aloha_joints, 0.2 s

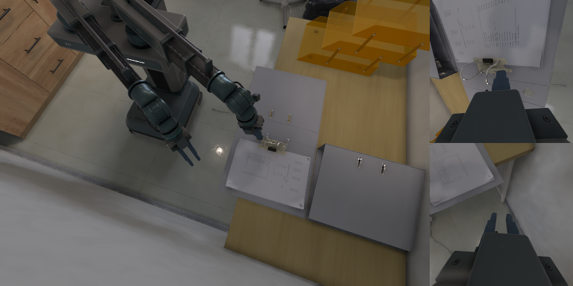R joints -59 152 165 0 -56 0, 492 557 72, 28 47 -83, 85 -52 -1, 22. L joints 62 82 84 -13 -68 -59, 319 770 54, -1 42 -91, 0 -91 -42, 0. Torso joints 532. Camera 639 725 778, -31 -15 -94, -32 95 -5
[1.075, 0.082, 0.084, -0.225, -1.193, -1.027, 0.00, -1.022, 0.152, 0.165, 0.008, -0.984, -0.004, 0.27, 0.532]

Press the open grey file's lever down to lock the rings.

[1.097, 0.095, 0.097, -0.151, -1.300, -1.073, 0.00, -1.022, 0.152, 0.165, 0.008, -0.984, -0.004, 0.27, 0.532]
